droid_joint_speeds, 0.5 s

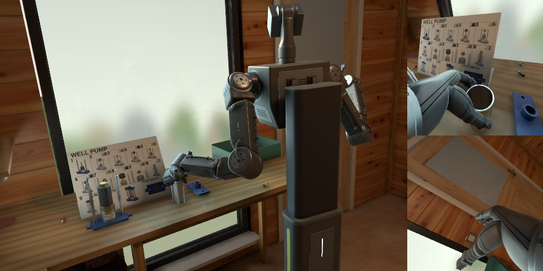R joints -12 25 58 131 77 -56 77, 399 -433 471, 75 65 12, 66 -74 -16, 81, tips 13 -10 103, 18 89 104, 3 90 105, -11 90 102, -24 88 86. L joints -44 10 41 116 61 -40 17, 272 436 103, 45 -41 -79, -67 -74 0, 73, tips 12 3 104, 20 -82 106, 5 -82 105, -8 -34 56, -18 -33 50. Torso joints 903. Base. Camera -1014 732 656, 91 -31 -26, -34 -94 -8

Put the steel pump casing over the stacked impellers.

[0.00, 0.00, 0.00, 0.00, 0.00, 0.00, 0.00, 0.00, 0.000, 0.000, 0.000, 0.000, 0.000, 0.000, 0.000, 0.000, 0.000, 0.000, 0.000, 0.000, 0.000, 0.000, 0.000, 0.00, 0.00, 0.00, 0.00, 0.00, 0.00, 0.00, 0.34, -0.001, -0.028, 0.000, -0.001, 0.015, 0.000, 0.000, 0.022, -0.001, 0.000, 0.000, 0.000, 0.000, 0.000, 0.000, 0.000, 0.000, 0.000, 0.000]
